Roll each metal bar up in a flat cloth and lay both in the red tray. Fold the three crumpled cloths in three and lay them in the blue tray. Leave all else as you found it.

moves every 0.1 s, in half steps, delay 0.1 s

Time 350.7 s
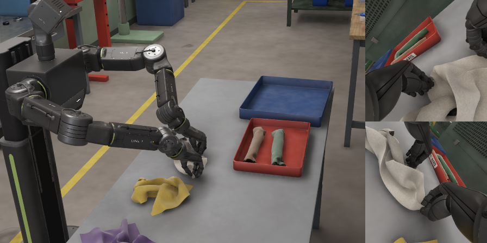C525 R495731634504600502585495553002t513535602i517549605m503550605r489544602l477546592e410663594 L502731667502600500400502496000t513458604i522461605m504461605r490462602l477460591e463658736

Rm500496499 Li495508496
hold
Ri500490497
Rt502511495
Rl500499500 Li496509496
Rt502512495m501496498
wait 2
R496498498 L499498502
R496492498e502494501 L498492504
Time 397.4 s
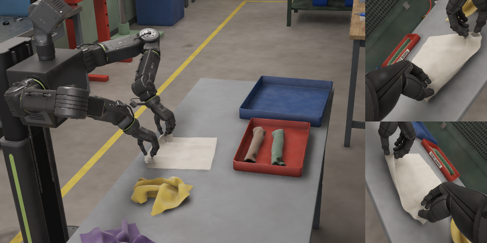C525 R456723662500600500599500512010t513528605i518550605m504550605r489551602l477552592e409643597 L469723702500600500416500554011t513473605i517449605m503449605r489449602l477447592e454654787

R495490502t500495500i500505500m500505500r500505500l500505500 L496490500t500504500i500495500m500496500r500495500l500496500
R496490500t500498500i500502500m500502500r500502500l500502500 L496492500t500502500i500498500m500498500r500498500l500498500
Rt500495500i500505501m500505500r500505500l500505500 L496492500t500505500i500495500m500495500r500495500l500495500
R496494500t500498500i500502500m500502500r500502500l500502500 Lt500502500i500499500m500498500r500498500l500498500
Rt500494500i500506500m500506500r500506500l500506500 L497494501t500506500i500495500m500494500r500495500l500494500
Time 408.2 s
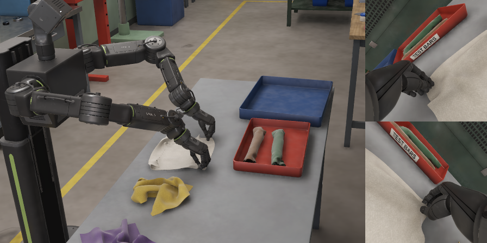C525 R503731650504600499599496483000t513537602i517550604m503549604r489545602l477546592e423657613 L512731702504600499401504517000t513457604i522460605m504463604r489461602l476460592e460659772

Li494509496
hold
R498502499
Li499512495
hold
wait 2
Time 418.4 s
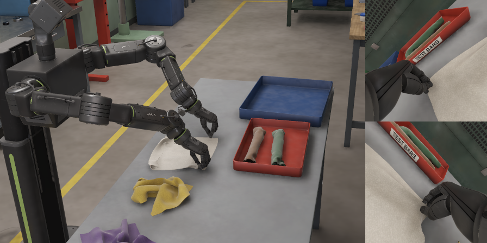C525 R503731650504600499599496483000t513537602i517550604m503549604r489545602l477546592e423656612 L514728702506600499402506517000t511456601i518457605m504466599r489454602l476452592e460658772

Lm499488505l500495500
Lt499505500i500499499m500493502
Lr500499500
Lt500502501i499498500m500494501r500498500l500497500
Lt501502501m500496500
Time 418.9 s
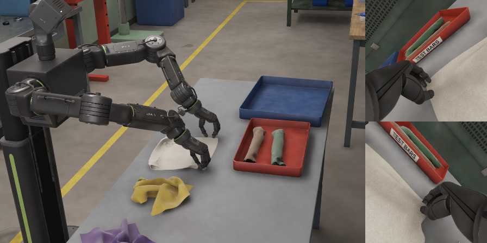C525 R503731650504600499599496483000t513537602i517550604m503549604r489545602l477546592e423656612 L515728702506600499402506517016t512476603i519446606m503448605r489446602l476444592e460658772

L496498500t501502501i499497500r500497500
Lt501503501i500497500m500497500r500497500l500497500
L494498499t500502500l500498500
L493498501t500504500i500496500m500496500r500496500l500496500
Lt500501500i500499500m500499500r500499500l500499500
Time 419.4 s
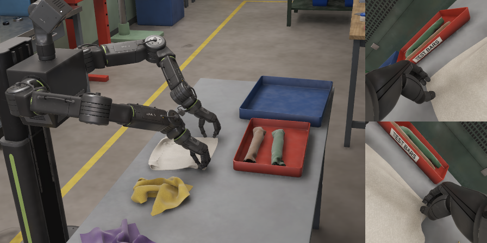C525 R503731650504600499599496483000t513537602i517550604m503549604r489545602l477546592e423656612 L514728702506600499402506517024t513479605i518442606m503442606r489442602l477440592e460658772

L493498501t500504500i500496500m500496500r500496500l500496500
hold
hold
L496498500
hold
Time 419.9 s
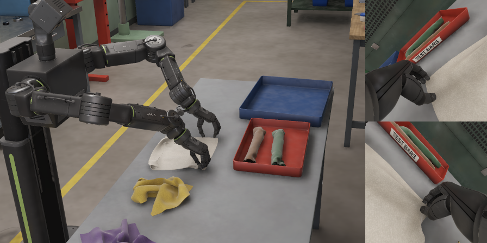C525 R503731650504600499599496483000t513537602i517550604m503549604r489545602l477546592e423656612 L513728702506600499402506517033t512483605i518438606m503438606r489437602l476436592e460658772

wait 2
L502506494500498500500
L506512492498496499500
L506516492
L502516494
L501514498
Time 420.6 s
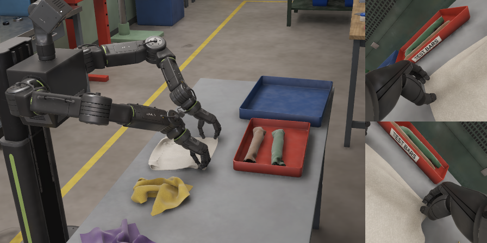C525 R503731650504600499599496483000t513537602i517550604m503549604r489545602l477546592e423656612 L514730701506600499401506516033t512484605i518438606m503438606r489437602l476436592e461659771

L498512499501500498500t500499500i500502500m501502500r500502500l500501500
Lt501498500
R500500500 L498512499502500501500t501497500i500503499m500503499r500503500l500503500
Lt501494499i500504499r500507500l500507500
L499510502t501498501m500503500r500502500l501502500
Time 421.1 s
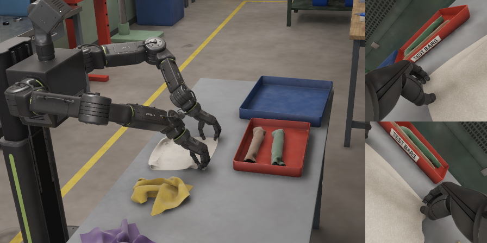C525 R503731650504600499599496483000t513537602i517550604m503549604r489545602l477546592e423657613 L514730701506600499401506515031t511483604i518440606m504440605r489439602l476437592e461660770

Lt502498500i500501500m500501500r500504500l501504500
Lt502494500i500503500m500502500r500503500l500503500
L499510502t501497500i500501500m500502500r500501500l500501500
L499510502500500500500t501497500m500501500r500503500l500503500
Lt501492498i500503499m500503499r500503500l500503500
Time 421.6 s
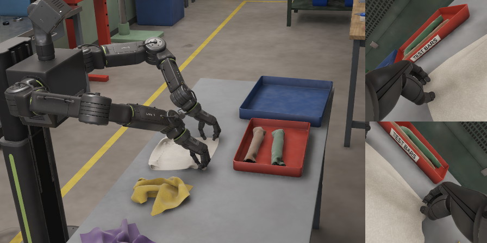C525 R503731650504600499599496483000t513537602i517550604m503549604r489545602l477546592e423657613 L514731701505600499401505515023t512479604i518444605m503443605r489445602l477443592e461660770

Lt501497500i500503500m500504500r500502500l500502500
L499508502t501498501
L497506501t500500502
Lt501503501i500499500m500499500r500501500l500501500
Lt501496499i500503499m500502499r500505500l500505500
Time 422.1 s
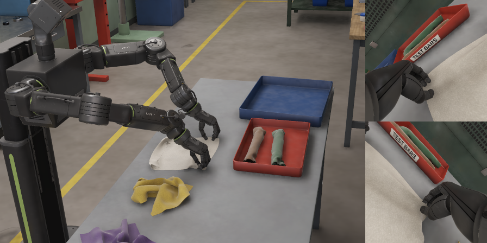C525 R503731650504600499599496483000t513537602i517550604m503549604r489545602l477546592e423657613 L514731701505600499401505515015t512474604i518447605m503447605r489447602l477445592e461660770

Lt502489497i499507498m500504499
Lt502485496i499509498m500506499l500504500
Lm500504499
Li500505499m500504499r500502500l500502500
Lt501495498i500504499m500503500r500503500l500503500
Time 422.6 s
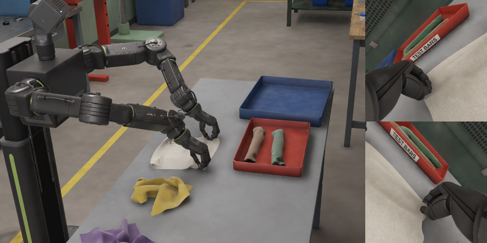C525 R503731650504600499599496483000t513537602i517550604m503549604r489545602l477546592e423656613 L514731701505600499401505515000t514463601i517454603m503451603r489452602l477450592e461660770

Lt499510504i501495502m500497502r500496500l500497500
Lt499509503r500499500l500499500
Lt500502501i500499501m500498501r500502500l500501500
L497504503t499504502i500500501m500501501r500501500l500501500
Lt500499500m500500501r500503500l501503500
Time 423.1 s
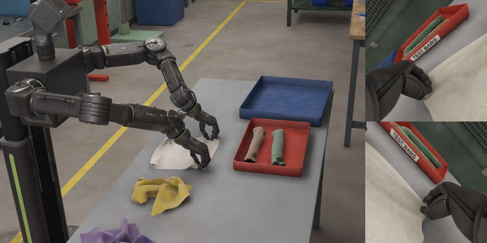C525 R503731650504600499599496483000t513537602i517550604m503549604r489545602l477546592e423656613 L514731701506600499401506515001t513465602i518452604m503451604r489452602l476450592e461660771

Lt501493498i500503499m500501500
Lt501487495i500506498m500503499r500503500l500503500
L496504500
Li499505498l500501500
Li499506497m500503499l500501500
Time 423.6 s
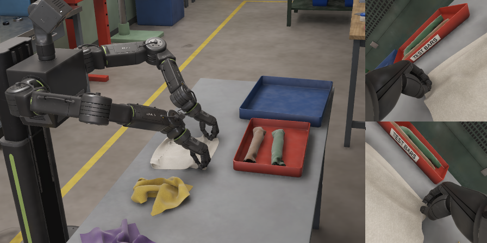C525 R503731650504600499599496483000t513537602i517550604m503549604r489545602l477546592e423656613 L514731701506600499401506515000t513460601i518454604m503454604r489455602l477454592e461660771

Lt500504503i500502501m500502501r500506500l500505500
Lm500502501
Lm500503501l501505500
Lt500499501i500505499m500504500
Lt500498501i500506499m500505500
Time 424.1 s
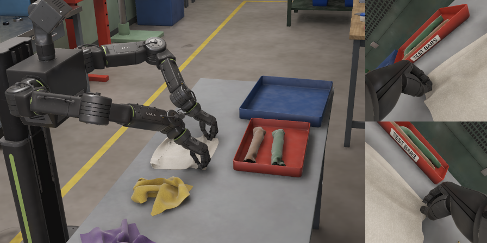C525 R503731650504600499599496483000t513537602i517550604m503549604r489545602l477546592e423656613 L514731701506600499401506515000t512463604i518455606m503456605r489461602l477459592e461660771

Lt500497501m500505500
L497506503t501497500i500506498m500505500
Lt501495498i499505498m500502499
Lt502485495i498510496m501505498
Lt503479492i498513495m501506497
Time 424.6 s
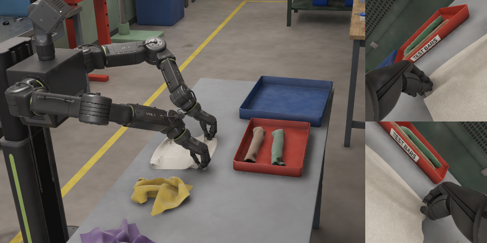C525 R503731650504600499599496483000t513537602i517550604m503549604r489545602l477546592e423656613 L514731701506600499401506516000t512463605i518457606m503460606r489462602l477460592e461660771

Lt503479492
L497506501
Lt503482492m501506498
Lt502483492m501505498
L497502501t502485493
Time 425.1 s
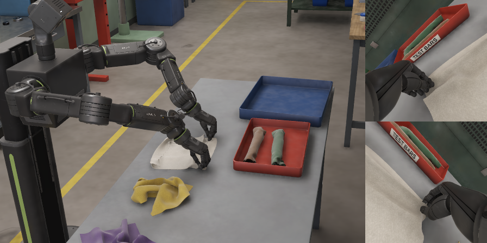C525 R503731650504600499599496483000t513537602i517550604m503549604r489545602l477546592e423656613 L514731701506600499401506515000t513456603i522461605m504463604r489462602l477460592e461660771

L497494501501500503500t501494497i496505498m500498500r500496500l499496500
L498486499500500504500t500502500i496501500m500497501r500497500l500497500
L500480500t500513501i497493500m500489501r500491500l499491501
L503480499500500504500t500507501i498498500m500495501r500498500l500498500
Lt500513502i499494500m500491501r501494500l500496499
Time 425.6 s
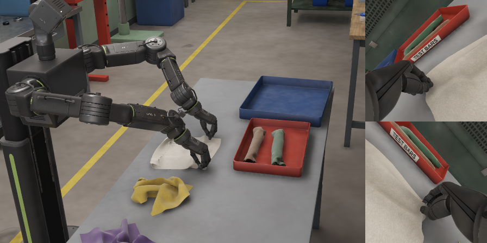C525 R503731650504600499599496483000t513537602i517550604m503549604r489545602l477546592e423656613 L514729701504600499401504516000t512457602i519458605m504461603r489456602l477455592e461659771

L503492497t500511503i499497500m500493502r501498500l500498499
Lt500517503i500491501m499487503r500492500l500494500
L503498497t499514503i500495501m499491503r500497500l500496500
L503498499t499519502i500491501m499486503r500493500l500493500e503492488
Re502506501 L503498499500502500500t499507500i500498500m500496500r500498500l500497500e502494490
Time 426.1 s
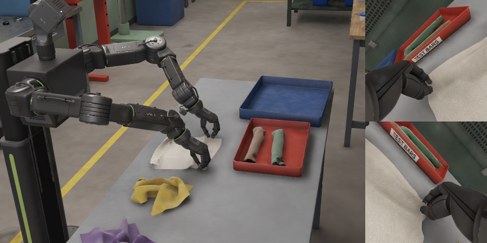C525 R503731650504600499599496483000t513537602i517550604m503549604r489545602l477546592e423656613 L515728701502600499401502515006t512469604i519450606m503451605r489450602l477450592e461659770

L503498499t500508500i500493500m500492500r500493500l500492500
L503498497t501503501i499497500m500497501r500497500l500496500
L505500498t501508501i499492500m500492501r500492500l500491500
L505500498502502501500t501503501i499497500m500497500r500497500l500496500
L505498498t500507500i500493499m500492499r500492500l500492500
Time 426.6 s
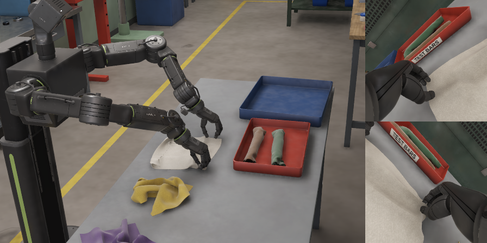C525 R503731650504600499599496483000t513537602i517550604m503549604r489545602l477546592e423657612 L516728701502600499401502516025t512479604i518442606m503442606r490442602l476440592e461658770

L503498497t500507500i500494499m500493499r500493500l500493500
L503498499500500500500
hold
hold
hold
hold
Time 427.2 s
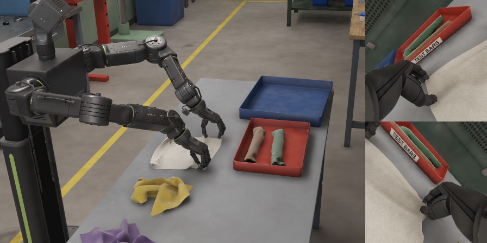C525 R503731650504600499599496483000t513537602i517550604m503549604r489545602l477546592e423657612 L517728700502600500401502517040t512487604i518435605m503434605r489434602l476432592e461658769

L507500494500498500500
L516502489500496500500
L518504488500494500500
L516506489
L509508493
L503510497
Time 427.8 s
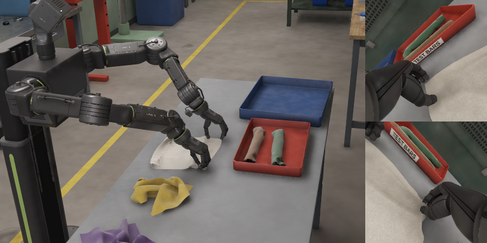C525 R503731650504600499599496483000t513537602i517550604m503549604r489545602l477546592e423657612 L520729699501600500401501514040t512487604i518435605m503434605r489434602l476432592e462659766

L498512499
L498512499
hold
hold
hold
